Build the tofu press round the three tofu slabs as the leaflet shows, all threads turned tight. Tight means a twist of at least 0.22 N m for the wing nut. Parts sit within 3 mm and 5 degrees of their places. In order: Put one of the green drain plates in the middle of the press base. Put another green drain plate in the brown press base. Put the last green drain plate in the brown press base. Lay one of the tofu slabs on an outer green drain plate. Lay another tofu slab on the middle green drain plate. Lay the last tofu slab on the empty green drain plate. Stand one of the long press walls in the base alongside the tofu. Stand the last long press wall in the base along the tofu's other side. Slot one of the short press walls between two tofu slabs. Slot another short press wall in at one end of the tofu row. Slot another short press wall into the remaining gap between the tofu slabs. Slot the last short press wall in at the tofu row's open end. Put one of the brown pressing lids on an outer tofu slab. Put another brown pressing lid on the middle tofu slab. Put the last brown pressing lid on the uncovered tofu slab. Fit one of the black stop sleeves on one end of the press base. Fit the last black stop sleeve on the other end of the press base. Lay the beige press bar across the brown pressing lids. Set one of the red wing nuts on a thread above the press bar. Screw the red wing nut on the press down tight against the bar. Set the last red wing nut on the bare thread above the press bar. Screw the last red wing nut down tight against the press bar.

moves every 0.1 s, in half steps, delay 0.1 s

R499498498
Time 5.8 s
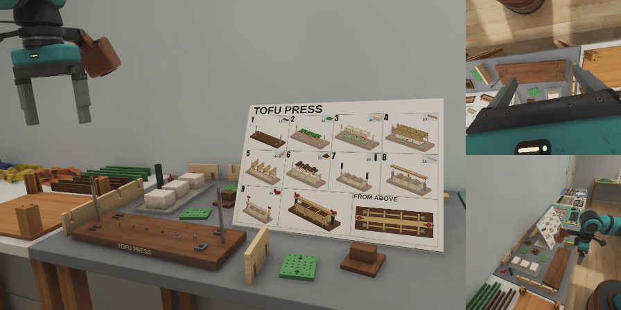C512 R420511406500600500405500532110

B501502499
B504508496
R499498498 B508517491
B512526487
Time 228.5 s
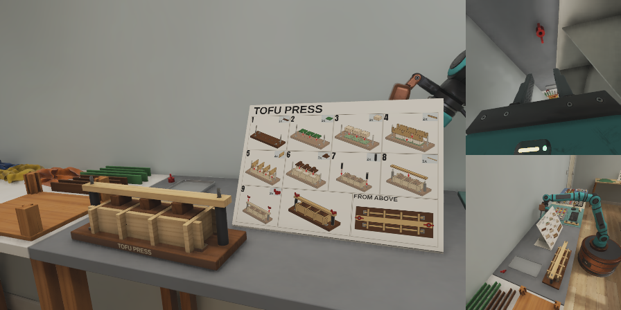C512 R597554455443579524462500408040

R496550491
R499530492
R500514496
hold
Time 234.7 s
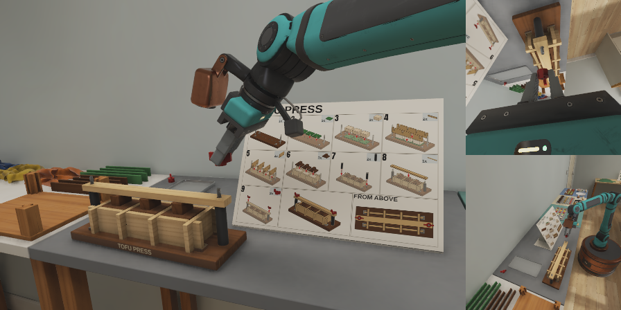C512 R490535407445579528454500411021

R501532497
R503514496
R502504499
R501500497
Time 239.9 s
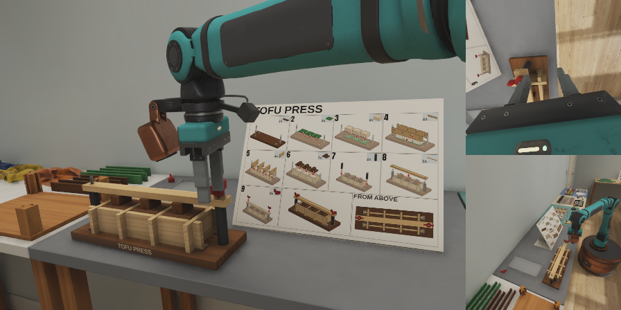C512 R486546393500600500469500405053

R493496540500488500500
R511496547501488502500
R524496543501488502500
R534498531502488501500
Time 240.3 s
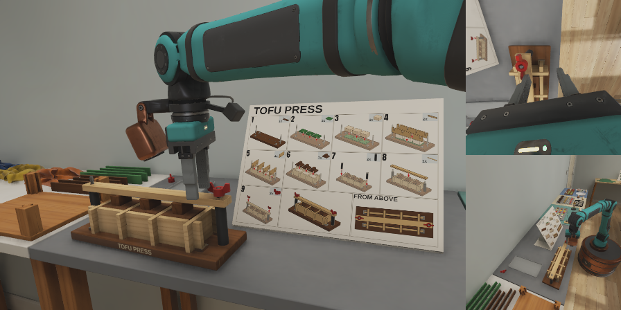C512 R482546400500600499477499403053

R556498510502488500500
R574496493500490500500
R569496479500490500500
R550496470500490500500
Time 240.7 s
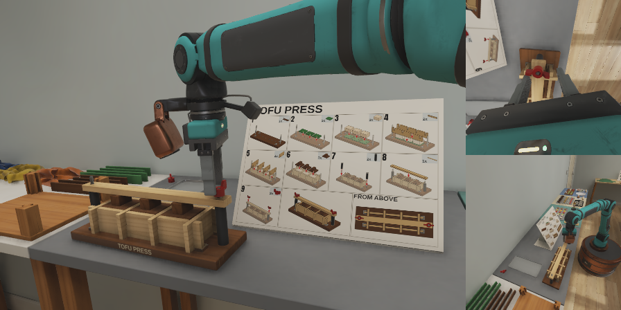C512 R490546404500600500484500401053

R524496456502488500500
R505496447500488498500
R492496447500488500500
R480496460500488500500
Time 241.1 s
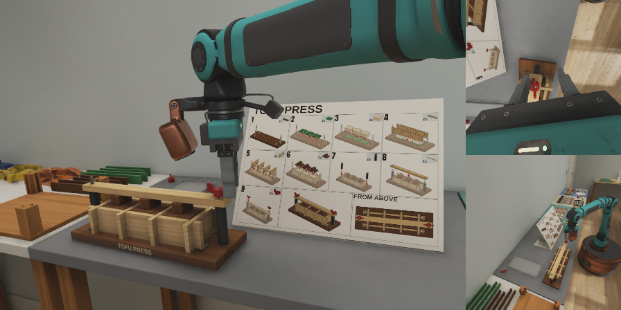C512 R496546396500600500491500400053

R456498477500488500500
R435498492500488500500
R436500507500488500500
R456498517500488500500
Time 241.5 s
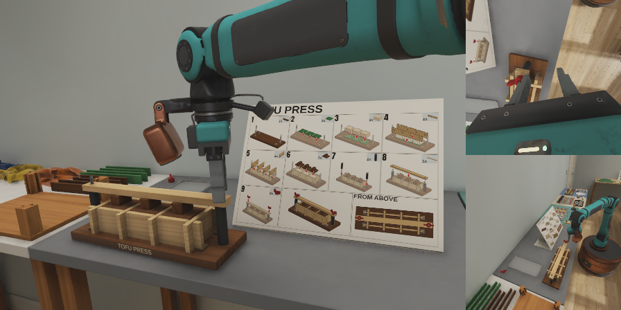C512 R490546393500600500498500400053

R480496534500488500500
R495496548500488502500
R508498548500488502500
R524498539500488500500
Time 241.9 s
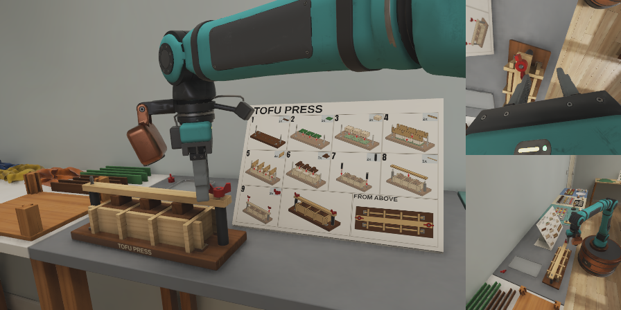C512 R484546399500600500506500400053

R550496526500488500500
R573496515500490500500
R572496500502490500500
R556496485502488500500
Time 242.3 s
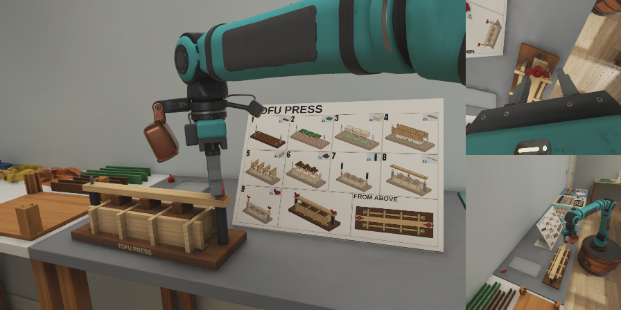C512 R490546404500600499512499401053

R533496464500488500500
R520498449500488500500
R508496446500490500500
R493496454500488500500
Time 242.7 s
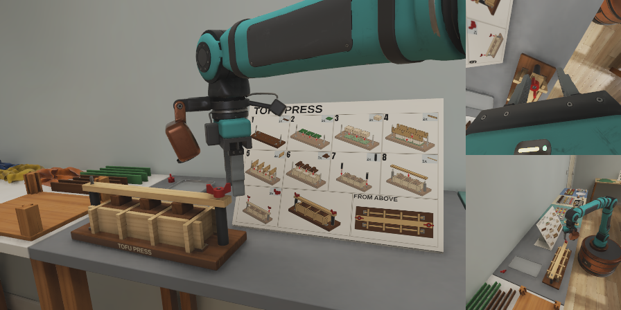C512 R498547400500600500519500402053

R462496465500488500500
R438500475500488500500
R437500488500488500500
R451498505500488500500
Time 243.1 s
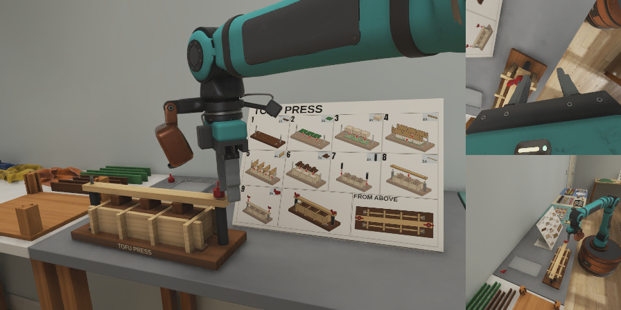C512 R492546393500600500527500404053

R471496527500488500500
R482496545500488500500
R494498549500488500500
R510498544500488500500
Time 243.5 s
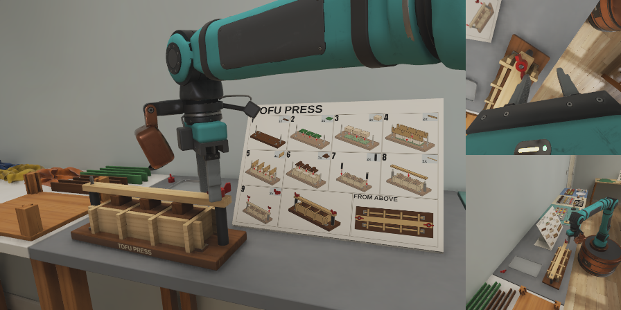C512 R486546396500600500533500406053

R540498536500488500500
R565496532502488501500
R568496518502490501500
R559496500500490500500
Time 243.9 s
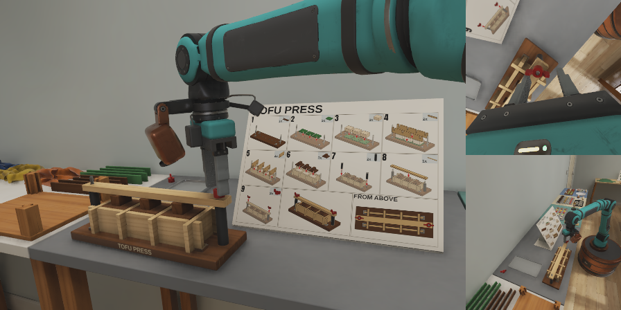C512 R493547405500600500541500409053

R542496475500490500500
R533498458500488500500
R521496453500488500500
R505496455500488500500
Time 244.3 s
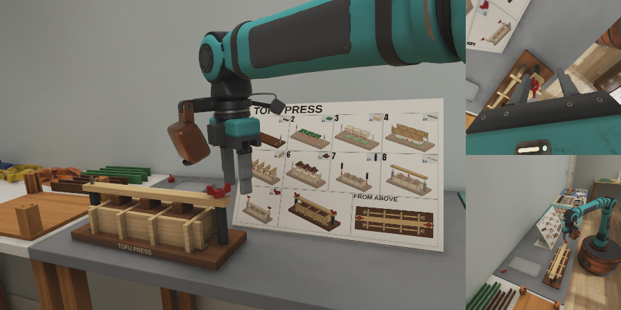C512 R500547402500600500546500411053

R474496456500488500500
R449498457500488500500
R442498468500488500500
R452498489500488500500
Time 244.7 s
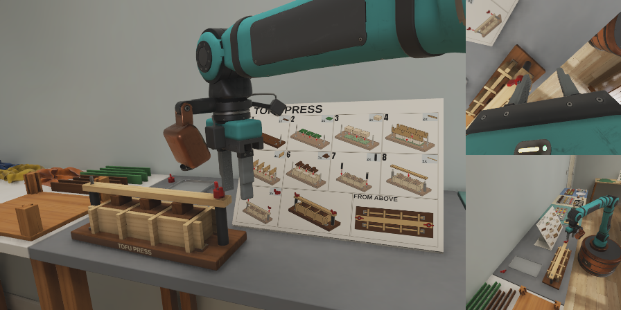C512 R497547395500600500552500415053

R463498517500488500500
R468498537500488500500
R479498544500488500500
R497498545500488500500
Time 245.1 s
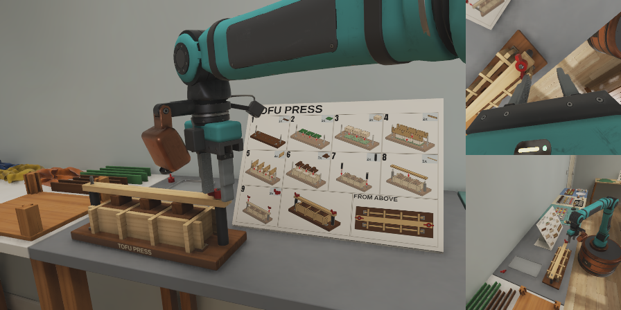C512 R489547396500600500558500419053

R530496547500488500500
R553496549502490501500
R561496536502490501500
R545498517500490500500
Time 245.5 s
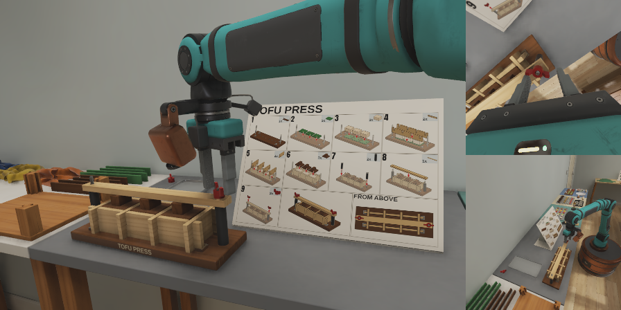C512 R492547404500600500564500424053

R498508499500492500500
R457518491
R451518491
R470508494
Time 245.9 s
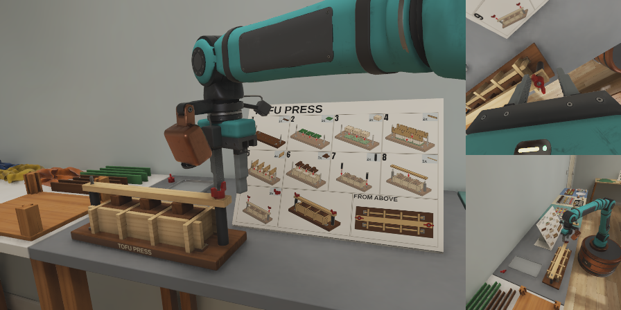C512 R492549406500600500568500427053

hold
hold
hold
R501498499500524500461
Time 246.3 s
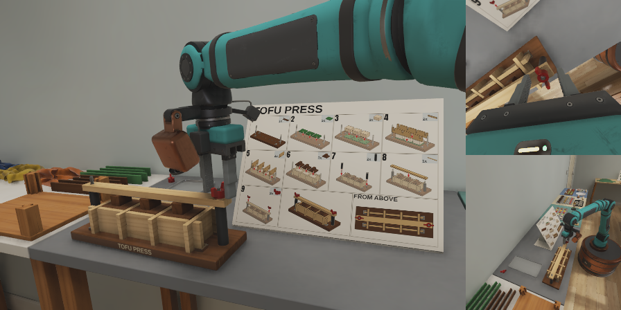C512 R490550406500600500568500427053

R503496497500548500500
R503496497500578500500
R502496497500596500500
R502496497500606500500
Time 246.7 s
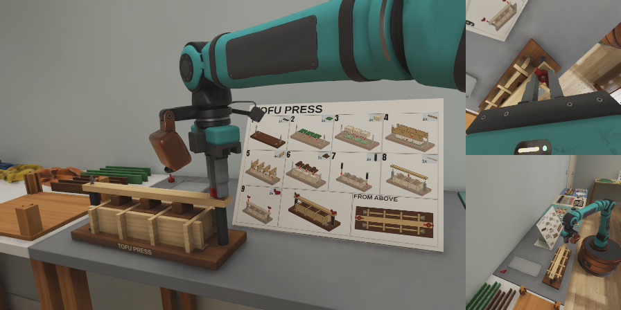C512 R490550406500600500542500409020

R501496496500610500500
R503496496500610500492
R502496498500610500500
R502496498500610500500
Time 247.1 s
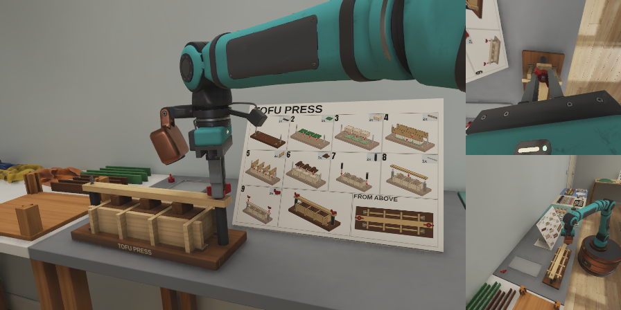C512 R490550406500600500476500403020

R501496497500608500500
R501496497500598500500
R500496497500584500500
R503496497500566500500
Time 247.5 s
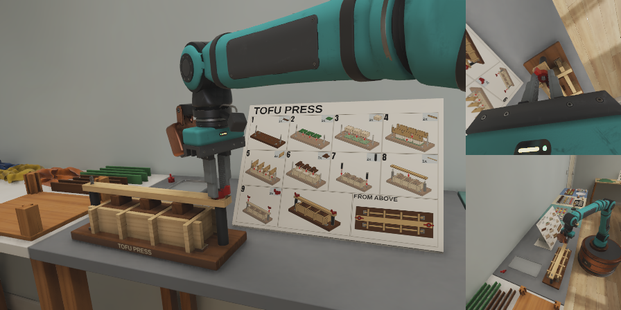C512 R490550406500600500420500440020

R502496497500550500500
R502496497500530500500
hold
hold
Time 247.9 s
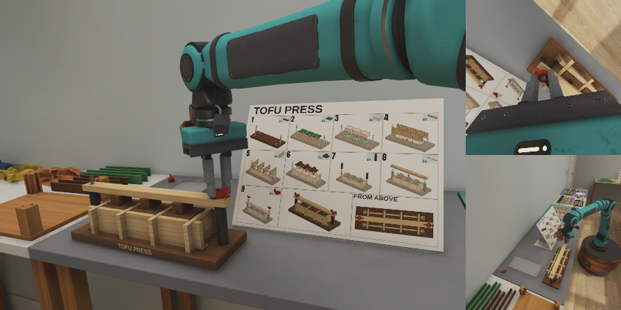C512 R490550406500600500409500459020

R501496498500504500500
hold
hold
R501496498500502500521
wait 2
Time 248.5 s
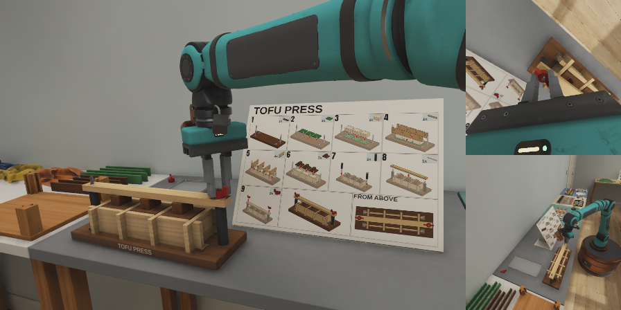C512 R490550406500600500409500459038

hold
hold
hold
R502478496
R502456496
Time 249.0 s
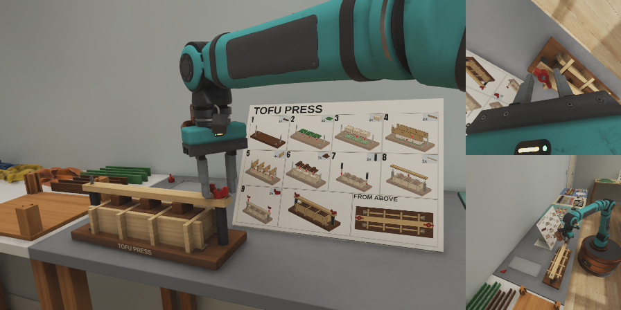C512 R490550406500600500408500460041

R502432496
R501424498
R503436499
R503456499
